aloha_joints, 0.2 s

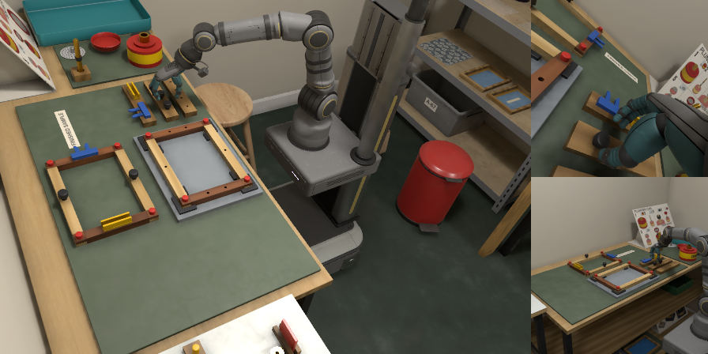R joints -12 8 -35 97 9 40 -8, 511 -153 77, -1 0 -100, 95 -32 -1, 41, tips 12 12 105, 20 66 105, 5 66 105. Torso joints 328. Base. Camera 960 970 985, -43 -56 -71, -86 50 13
[-0.210, 0.132, -0.616, 1.700, 0.157, 0.701, -0.137, 0.51, 0.012, 0.012, 0.105, 0.020, 0.066, 0.105, 0.005, 0.066, 0.105, 0.328, 0.000, 0.000, 0.000]

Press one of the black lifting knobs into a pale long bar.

[-0.211, 0.131, -0.612, 1.743, 0.163, 0.650, -0.142, 0.39, 0.013, 0.017, 0.105, 0.020, 0.061, 0.105, 0.005, 0.061, 0.105, 0.328, 0.000, 0.000, 0.000]
